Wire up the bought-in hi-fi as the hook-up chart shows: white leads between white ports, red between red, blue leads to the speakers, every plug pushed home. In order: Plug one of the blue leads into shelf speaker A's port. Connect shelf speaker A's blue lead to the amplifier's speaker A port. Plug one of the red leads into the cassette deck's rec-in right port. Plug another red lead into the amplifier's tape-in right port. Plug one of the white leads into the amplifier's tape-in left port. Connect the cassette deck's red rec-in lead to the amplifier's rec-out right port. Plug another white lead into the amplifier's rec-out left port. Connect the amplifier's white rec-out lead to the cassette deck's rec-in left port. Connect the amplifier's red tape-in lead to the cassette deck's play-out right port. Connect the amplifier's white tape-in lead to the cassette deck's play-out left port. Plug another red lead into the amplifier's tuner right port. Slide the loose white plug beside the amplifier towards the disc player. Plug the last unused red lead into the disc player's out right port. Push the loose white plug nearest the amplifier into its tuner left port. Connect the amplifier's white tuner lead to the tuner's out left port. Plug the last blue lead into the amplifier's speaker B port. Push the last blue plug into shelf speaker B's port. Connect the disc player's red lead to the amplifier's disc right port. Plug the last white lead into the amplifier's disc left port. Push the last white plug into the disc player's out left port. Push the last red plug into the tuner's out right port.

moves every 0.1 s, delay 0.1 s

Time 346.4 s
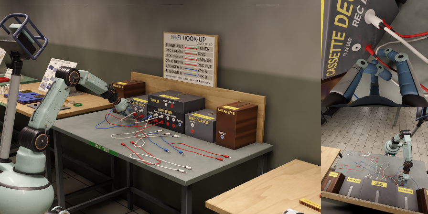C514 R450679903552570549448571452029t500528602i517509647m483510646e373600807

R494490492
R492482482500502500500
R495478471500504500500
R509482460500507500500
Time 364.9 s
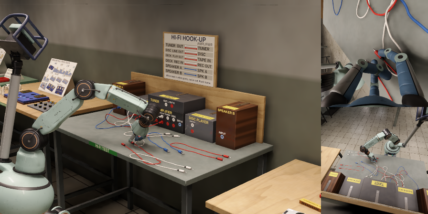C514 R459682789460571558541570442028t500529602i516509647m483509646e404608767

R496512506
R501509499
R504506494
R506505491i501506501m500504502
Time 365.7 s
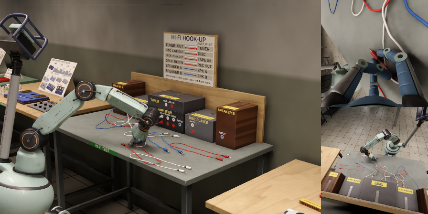C514 R461685786460571558541571442025t500529602i515507645m485506646e406611765

Ri508520504m491521504
hold
hold
hold
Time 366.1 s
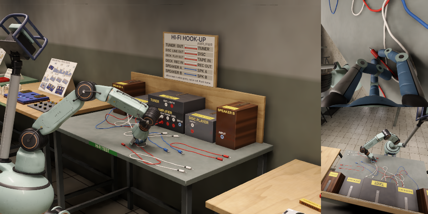C514 R461685786460571558541571442027t500529602i516509646m485508646e407611765

hold
R502506498
R502504498
hold
hold
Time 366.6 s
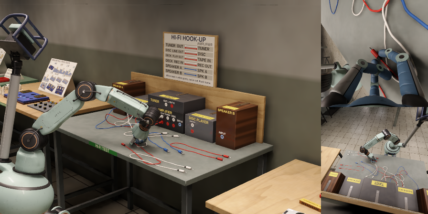C514 R461684785460571558541571442029t500529602i517511646m484510647e406611765

hold
hold
hold
hold
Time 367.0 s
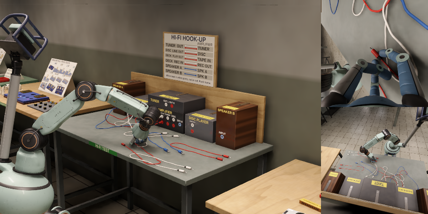C514 R461684785460571558541571442030t500529602i517512646m484511647e406611765

hold
R504504497
R505502497
R505505497
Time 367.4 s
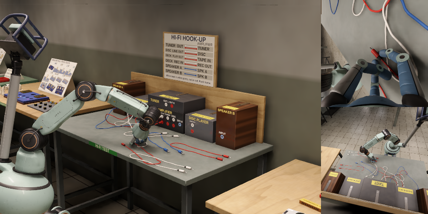C514 R462684785460571558541571442032t500529602i517513646m483512647e407612765

R504508498
R503508498
Ri499495500m503497498
Ri499492501m505496498
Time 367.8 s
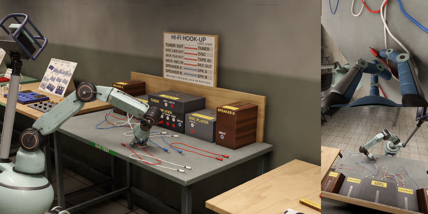C514 R463684785460571558540571442032t500529602i517513646m481511647e408612764

Ri499491501m507496497
Ri500495502m507500499
Ri501502501m505504500
Ri501506500m500508502
